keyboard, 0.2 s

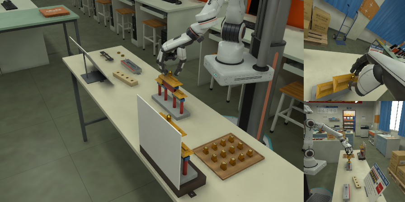R 80 578 1226, -7 100 0, -98 -6 19, 31, tips 22 41 176, 34 92 178, 9 93 178, -14 57 89, -31 55 82. Base. Camera 781, -1 52 86, 100 2 0

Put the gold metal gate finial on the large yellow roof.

> r9 ring 0 0 1
